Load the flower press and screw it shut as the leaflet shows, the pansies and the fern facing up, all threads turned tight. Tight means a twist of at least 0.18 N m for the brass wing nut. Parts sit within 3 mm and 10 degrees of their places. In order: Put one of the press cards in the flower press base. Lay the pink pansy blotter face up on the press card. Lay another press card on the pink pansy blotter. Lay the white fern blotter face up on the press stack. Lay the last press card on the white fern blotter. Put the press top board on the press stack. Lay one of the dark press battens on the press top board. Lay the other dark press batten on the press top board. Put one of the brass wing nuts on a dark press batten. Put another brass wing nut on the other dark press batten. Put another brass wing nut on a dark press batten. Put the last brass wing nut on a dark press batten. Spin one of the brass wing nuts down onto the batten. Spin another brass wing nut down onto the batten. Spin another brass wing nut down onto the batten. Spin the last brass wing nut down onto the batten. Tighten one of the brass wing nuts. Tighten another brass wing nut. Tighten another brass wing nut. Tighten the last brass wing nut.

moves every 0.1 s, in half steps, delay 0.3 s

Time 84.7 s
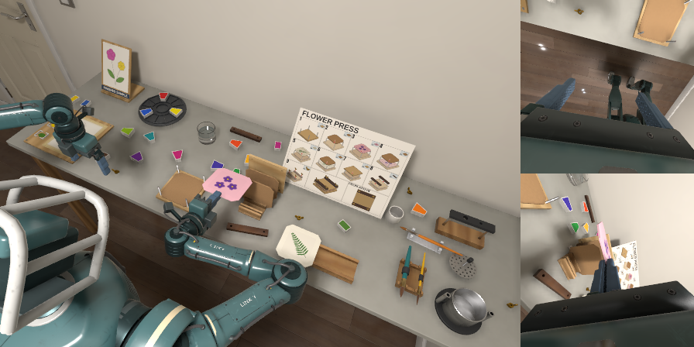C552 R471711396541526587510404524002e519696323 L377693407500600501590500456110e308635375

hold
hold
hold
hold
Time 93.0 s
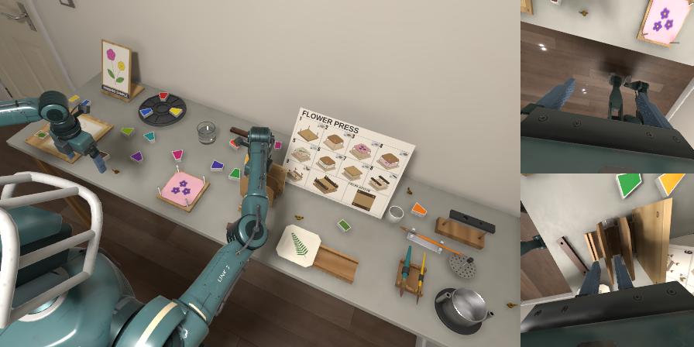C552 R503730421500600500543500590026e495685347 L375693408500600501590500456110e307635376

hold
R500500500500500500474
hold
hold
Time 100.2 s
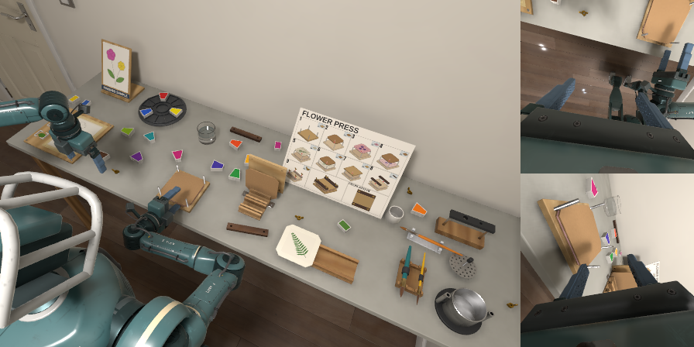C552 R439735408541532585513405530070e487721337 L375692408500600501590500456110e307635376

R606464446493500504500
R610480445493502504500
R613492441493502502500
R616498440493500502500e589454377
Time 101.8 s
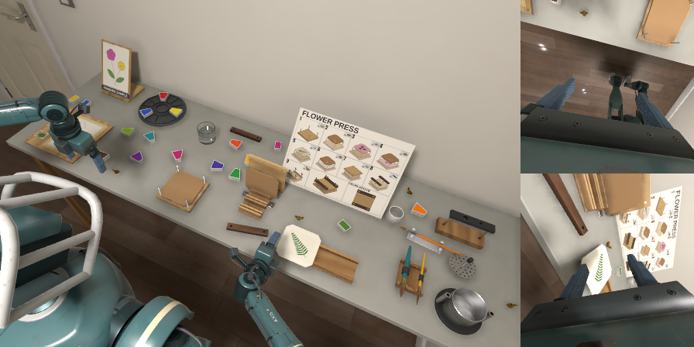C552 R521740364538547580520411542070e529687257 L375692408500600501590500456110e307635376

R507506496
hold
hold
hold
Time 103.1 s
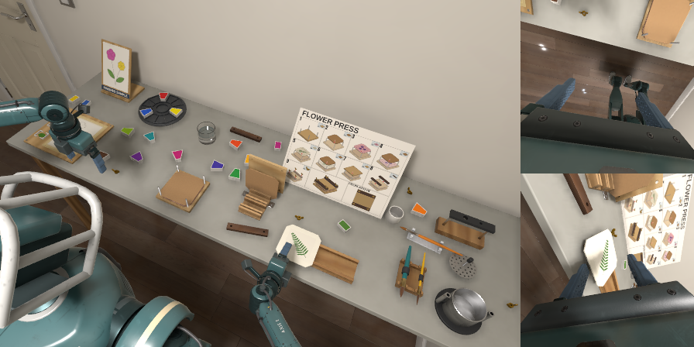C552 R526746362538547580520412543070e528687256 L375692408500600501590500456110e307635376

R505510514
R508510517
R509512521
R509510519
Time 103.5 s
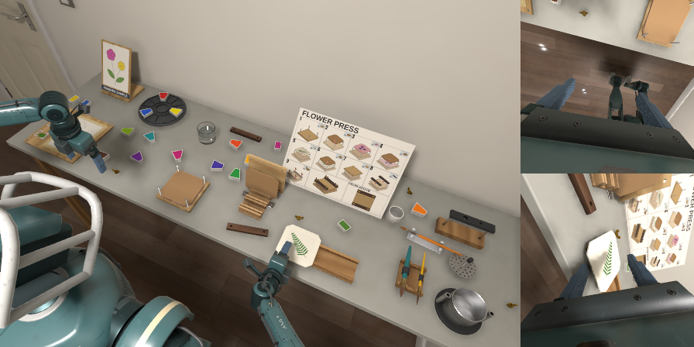C552 R527750365537548580519412544070e529690259 L375692408500600501590500456110e307635376

R507508514
hold
R499500502500500500460
R502496501500500500460
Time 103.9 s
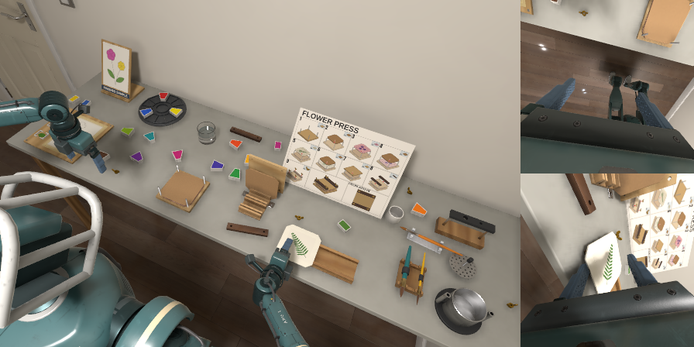C552 R529752369538548580519412544070e529693262 L375693408500600501590500456110e307635376

R502492501502500501460
R500488500504500499460
R500486500505500497460
R500486500505500497460
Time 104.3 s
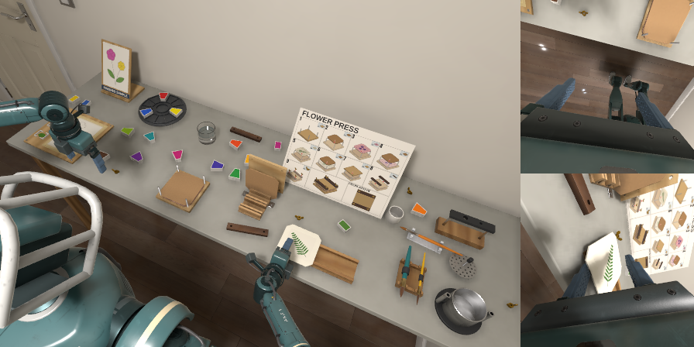C552 R529752370537547580519412543054e529692262 L375693408500600501590500456110e307635376

R500486500
R499486502502500499500
R499490502
R500494500
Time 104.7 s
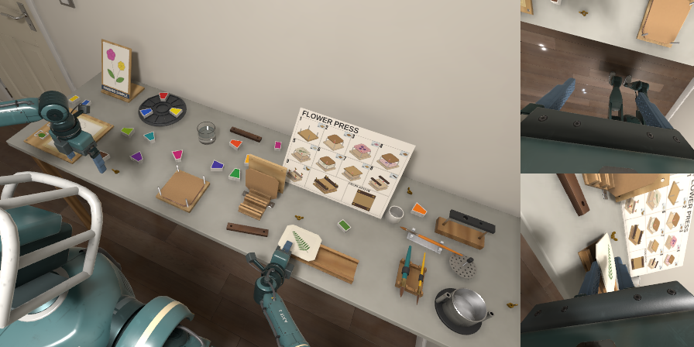C552 R529749370538544581518410540018e529692261 L375693408500600501590500456110e307635376

hold
hold
hold
R499486498
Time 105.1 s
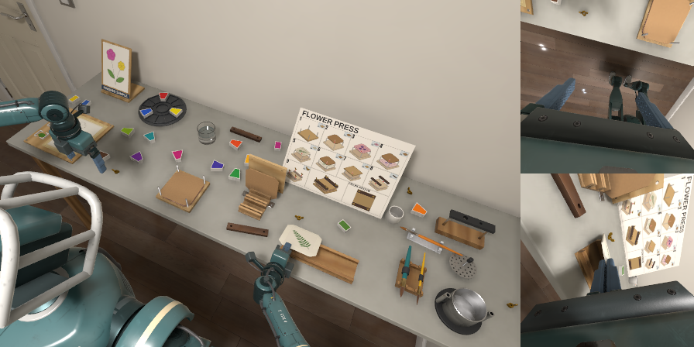C552 R529747370538543582518410540002e529691260 L375693408500600501590500456110e307635376

R493470494
R480450497502500499500
R462438504504500499500
R435436518505500497500
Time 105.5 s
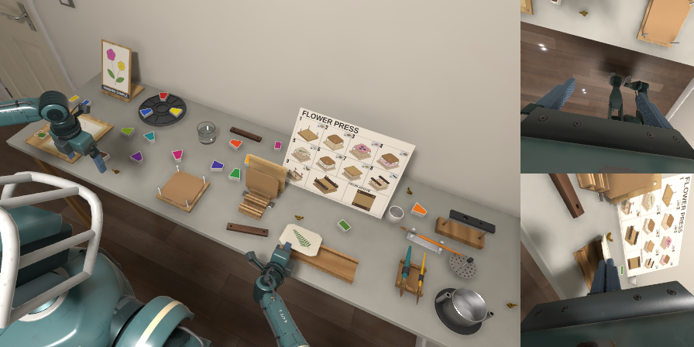C552 R529744369538543582518410540002e529690259 L375693408500600501590500456110e307635376

R413442530507500496500e509524550
R395456542509500496500
R388472548509500496500
R384486547509500496500
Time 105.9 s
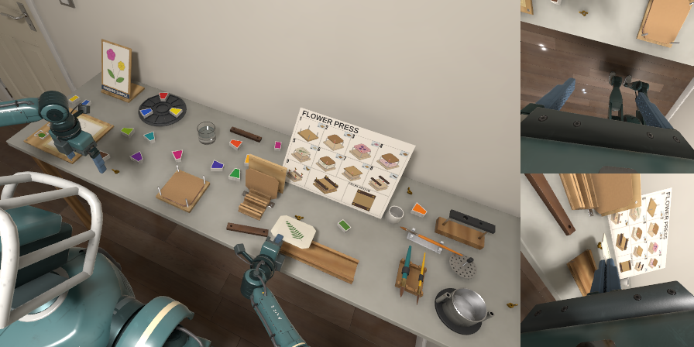C552 R516732372539540583516408536002e530691263 L375693408500600501590500456110e307635376

R382490547510500494500
R387488544510500494500
R398484541509502496500e448558616
R419484532507500498500
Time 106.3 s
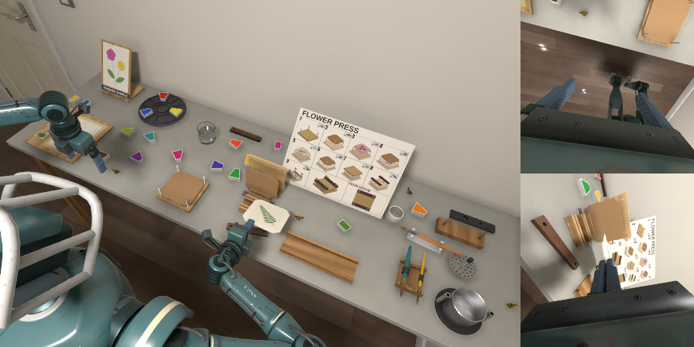C552 R492727383540533586513405530002e527707287 L375692408500600501590500456110e307635376

R444486524505500497500
R470494513
hold
hold
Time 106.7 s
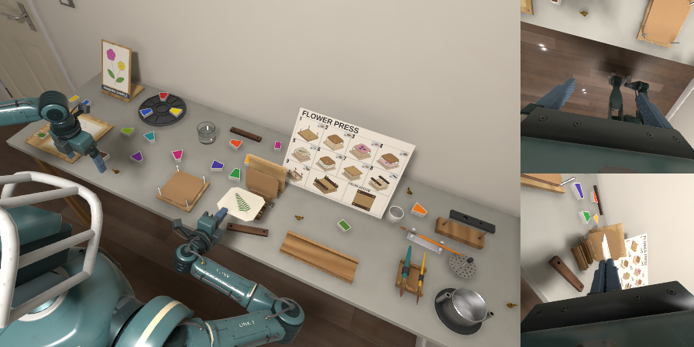C552 R475724390542527587511404525002e518716307 L375693408500600501590500456110e307635376

hold
hold
hold
B501504500
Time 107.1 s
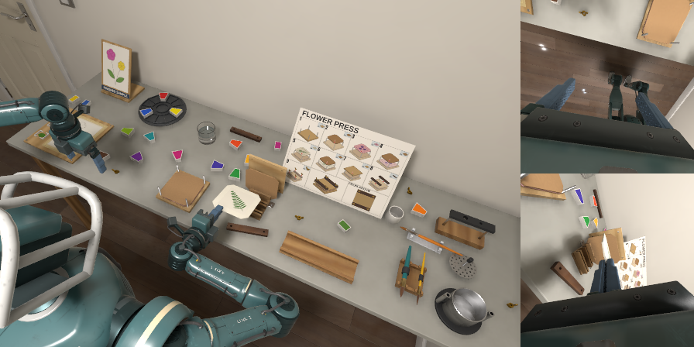C552 R474724390542527587510404525002e517717308 L375693408500600501590500456110e307635376

B503511500
B505519500
R498500501500500500500 B507526501
B509530501
B509533501
B509533501
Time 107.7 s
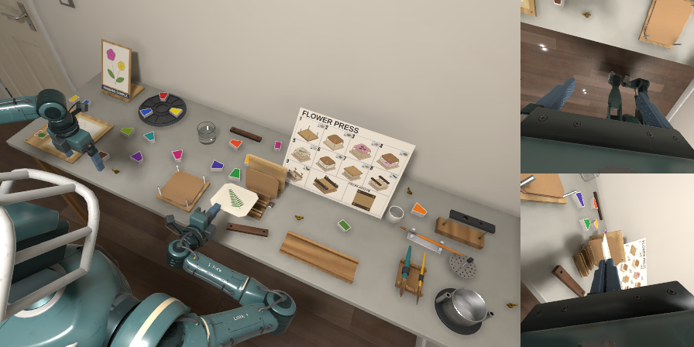C552 R469724394542527587510404525002e511717313 L371692412500600501590500456110e301635381

B509531501
B508526500
B506520500
B503513500
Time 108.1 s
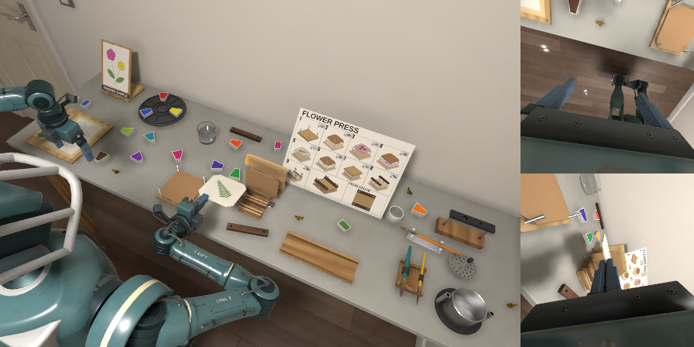C552 R458724404541527587510404525002e501717323 L359693421500600501590500457110e290635390

hold
hold
hold
hold
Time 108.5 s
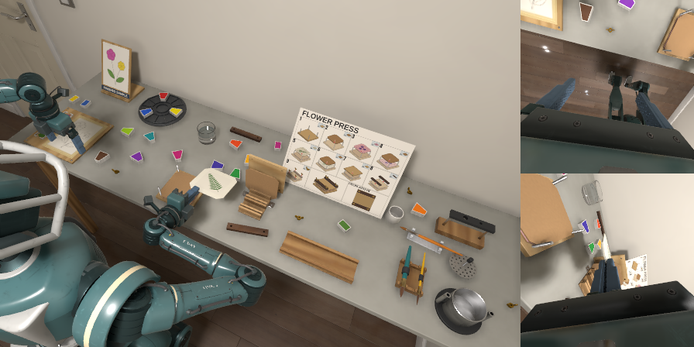C552 R452724409541527587510404525002e496717327 L353693427501600501590500457110e285635394

hold
hold
hold
R471510509
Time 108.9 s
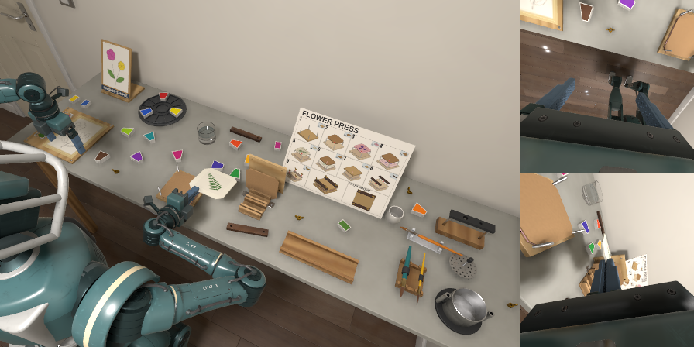C552 R452724409541527587510404525002e496717327 L354693426500600501590500457110e286635394

R441522517
R419530524502500501500
R412530526
R421528522e432528552
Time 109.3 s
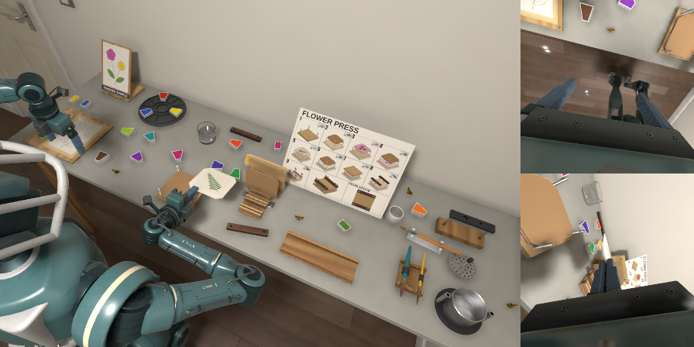C552 R448725410541527587511404525002e491720331 L354692426500600501590500457110e286635394

R440522517e450516538
R468510510
hold
R500500500
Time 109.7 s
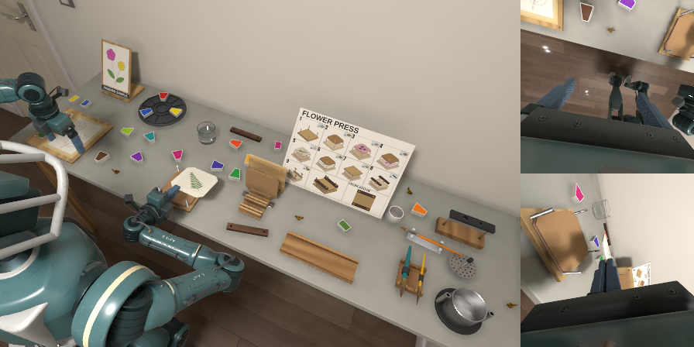C552 R432731415541526587511403524002e478727342 L354693426500600501590500457110e286635394

hold
hold
hold
hold
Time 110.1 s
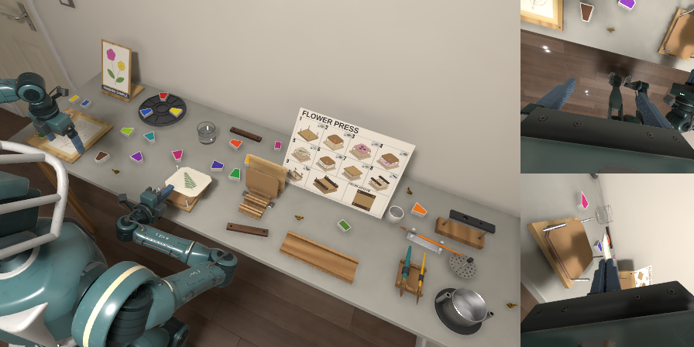C552 R429732416541526587511403524002e477727343 L354692426500600501590500457110e286635394

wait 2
R492502506
R480506511
R466510520
R460512525
R463510523
R473508516
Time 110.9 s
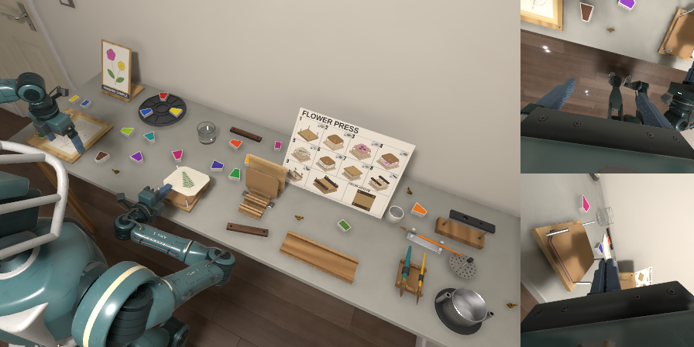C552 R426733418541526587511403524002e473728345 L354692426500600501590500457110e285635394

R487516509
R498530508
R504546509
R506554510e500508492
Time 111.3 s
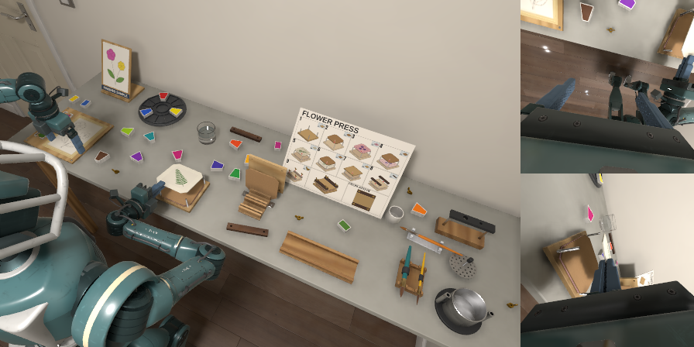C552 R420736422541526587511403524002e467729348 L354693426500600501590500457110e285635394

R504548507
R503534503498500501540
R502518501498502501540
R502506501500502500540
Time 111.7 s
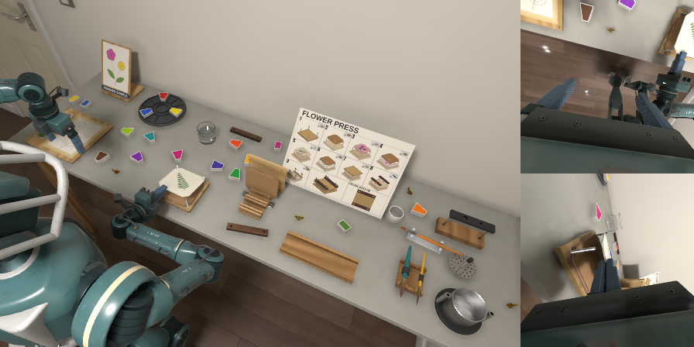C552 R421746424541526587511403524002e467731346 L354693426500600501590500457110e285635394

hold
hold
hold
hold
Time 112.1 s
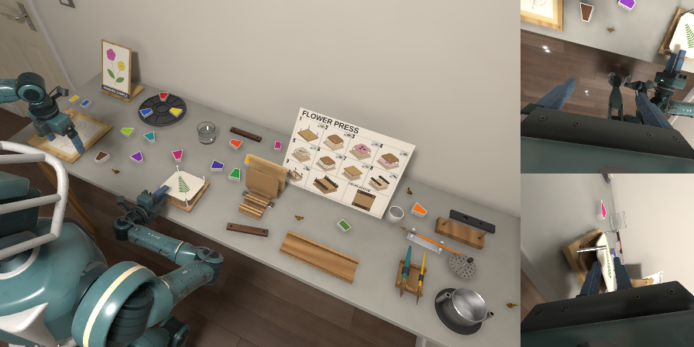C552 R421748424542527587511404524033e466732345 L354692426500600501590500457110e286635394

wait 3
R496500493
R493498486
R494494476498500501500
R502488469493500504480
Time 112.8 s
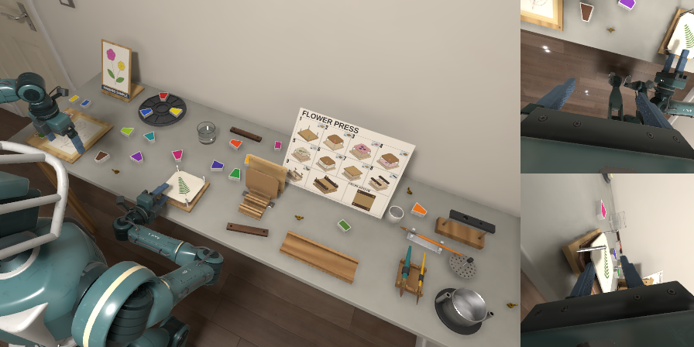C552 R421748424542527587511404524046e466732345 L354693426500600501590500457110e286635394

R527466460481500509500
R556444453469500514500
R580438457460500518500e572460480
R594444467456500519500
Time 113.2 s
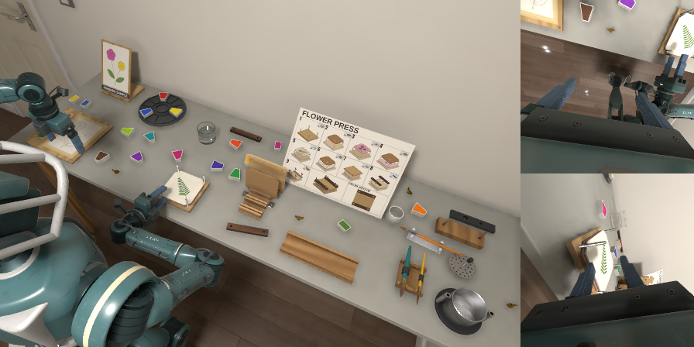C552 R421746418541531586513405528041e469732343 L354693426500600501590500457110e285635394

R605456480453500521500
R612468491453500521500
R617480504455500521500
R621486512453500522500
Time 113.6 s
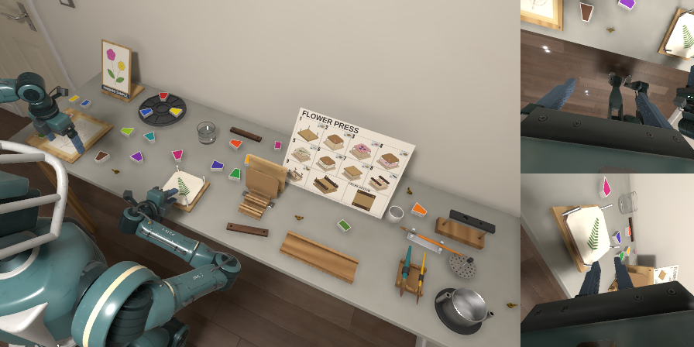C552 R438734410535559573525419554026e484724338 L354693426500600501590500457110e285635394

R619488520454500523500
R614488524457500522500
R608488529462500519500
R600484535465500515500e507440535
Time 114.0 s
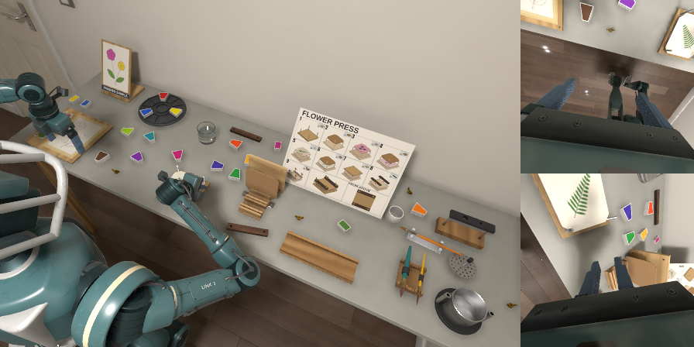C552 R463730411523585548536447577026e495714333 L354693426500600501590500457110e285635394

R592482541470500513500e500430548
R589480547474500512500e487430557
R575482545479500509500
R562484539481500507500
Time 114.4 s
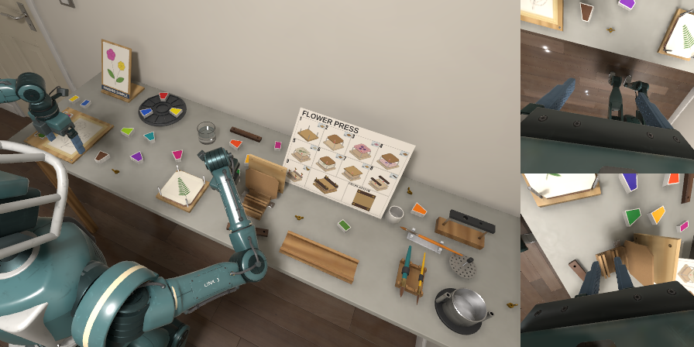C552 R486727418510597523541475588026e496701340 L354693426500600501590500457110e285635394

R555486535484500506500
R546490529487502503500
R537492524489502501500
R528494518492500500500
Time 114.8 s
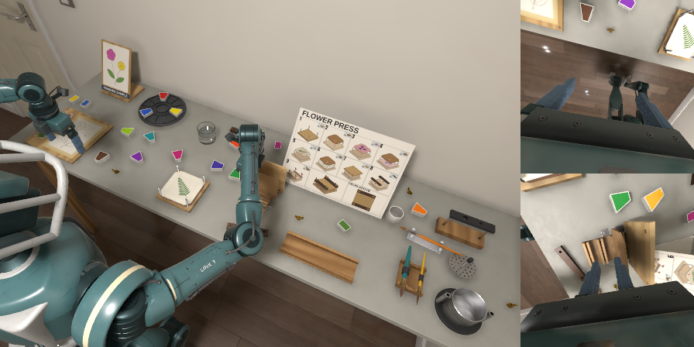C552 R501723426502600507542493590026e490688353 L354693426500600501590500457110e285635394

hold
hold
hold
hold
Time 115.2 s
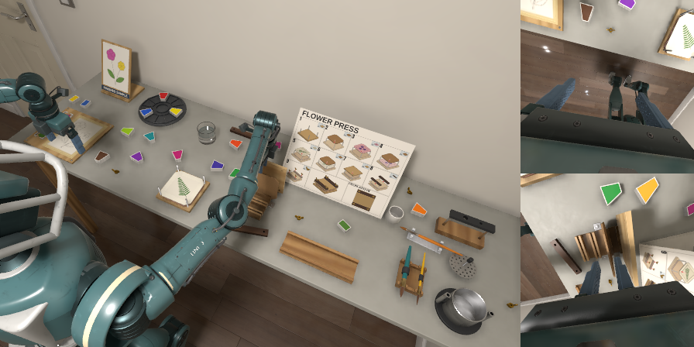C552 R508721431499600500543500590026e480677362 L354693426500600501590500457110e285635394

hold
hold
hold
hold
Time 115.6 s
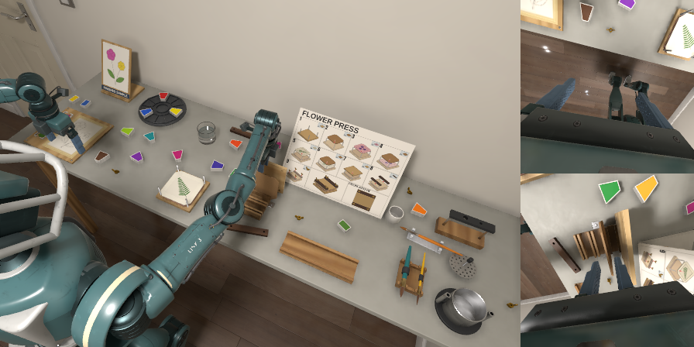C552 R508721431500600500543500590026e480678362 L354693426500600501590500457110e285635394

hold
R500512500
R501522502
R501528502
R499528502
R500528500
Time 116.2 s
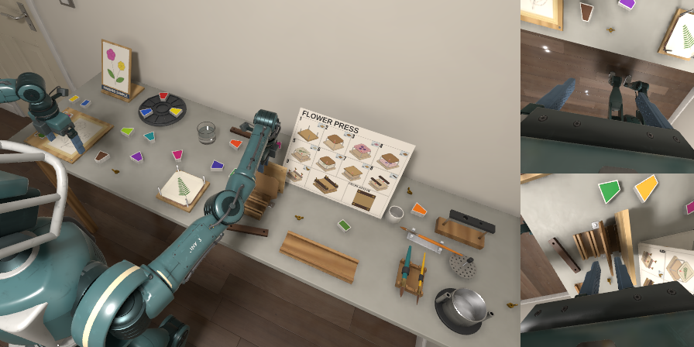C552 R508723431500600500543500590026e480679362 L354693426500600501590500457110e285635394

R500524500499500502500
R500522500
R500520500
R500514500
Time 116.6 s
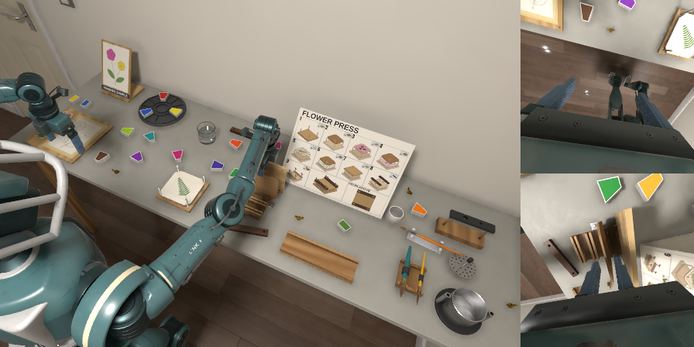C552 R508729431500600500543500590026e480682362 L354692426500600501590500457110e285635394

hold
hold
R500498500500500500474
hold
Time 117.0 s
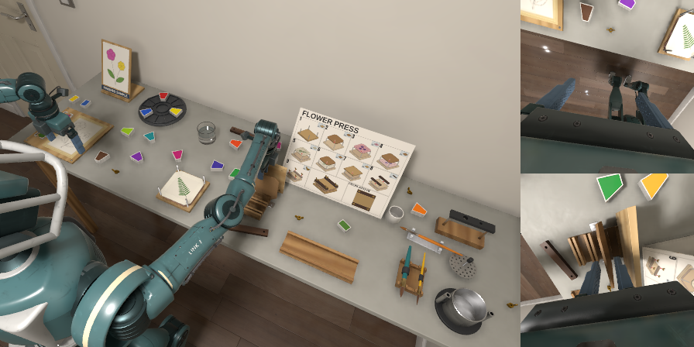C552 R508732431499600500543501590026e480683362 L354692426500600501590500457110e285635394

hold
hold
hold
hold
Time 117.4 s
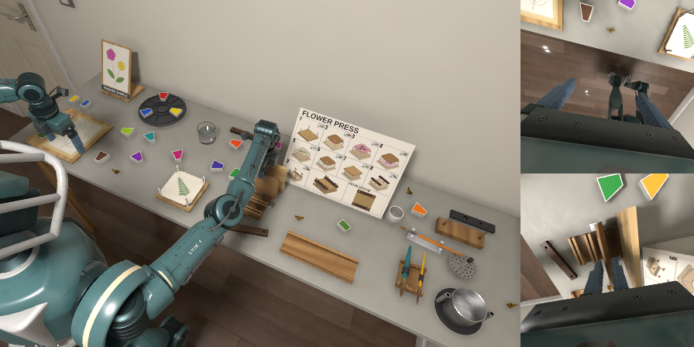C552 R508732431499600500543501590007e480683362 L354693426500600501590500457110e285635394

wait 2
R500486500
R498468499501500498500
R490446499505500497500
R480434497509500496500
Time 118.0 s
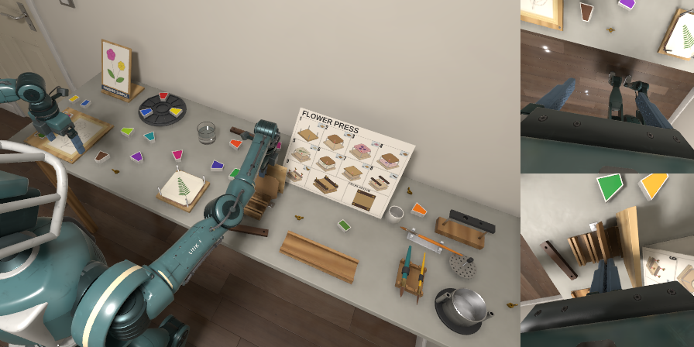C552 R508732431499600500543501590003e480683362 L354693426500600501590500457110e285635394

R465432493514500493500
R453438491519500491500
R443444489524500488500e543522456
R431448488530500487500e537528456
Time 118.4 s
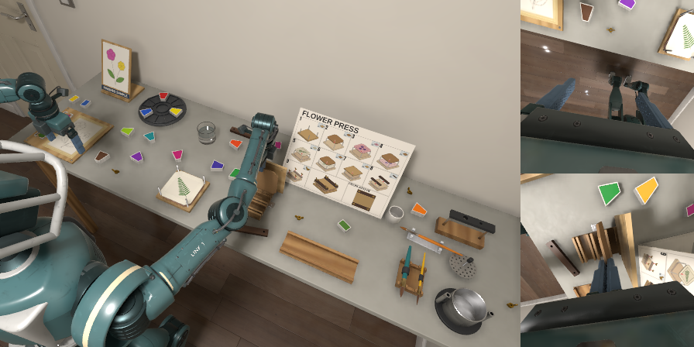C552 R505720431502600505543495590003e486684357 L354693426500600501590500457110e285635394

R419452485535498487500e529530462
R405456485540500482500
R393464484545500479500
R383476481549500478500
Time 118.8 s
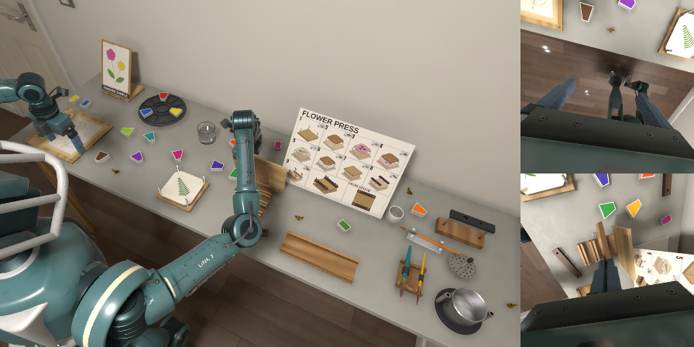C552 R492708428512596524541473587003e494689348 L354693426500600501590500457110e285635394

R382488479552498477500
R383502479550498476500
R393516482545500479500
R405532483540500484500
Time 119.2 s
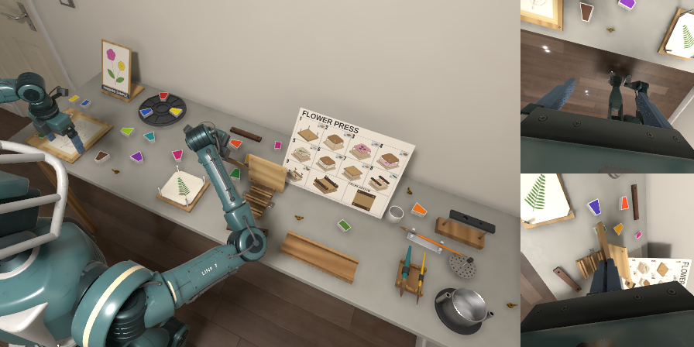C552 R470701425527580554534440572003e495697345 L354692426500600501590500457110e286635394

R417548484535498485500
R429562485531498486500
R439574488526500488500
R445584489523500490500
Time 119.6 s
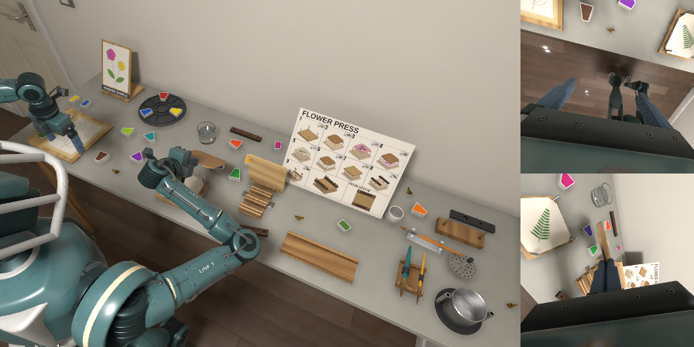C552 R448706421536554576523416549003e489705347 L354693426500600501590500457110e286635394

R449584490522500489500
R455572490519500491500
R465556493515500492500
R481532495509500496500
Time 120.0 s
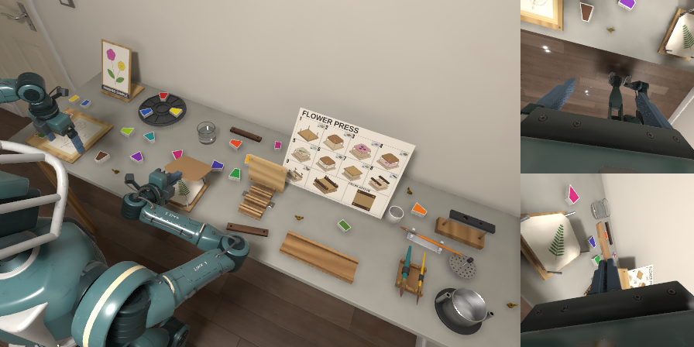C552 R435722418540536584515407532003e482717347 L354693426500600501590500457110e286635394

R492514498
hold
hold
R502498501
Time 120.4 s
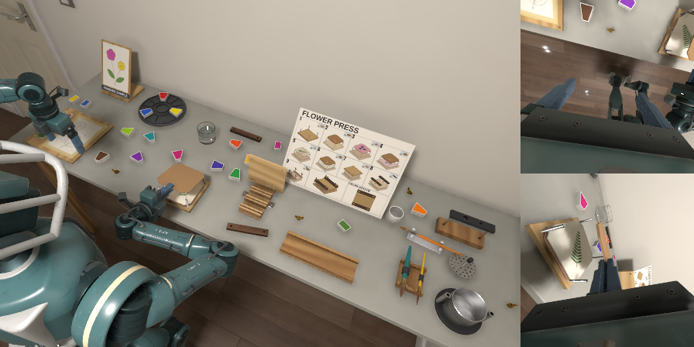C552 R429732416542526587511403523003e478722347 L354693426500600501590500457110e286635394

hold
hold
hold
hold
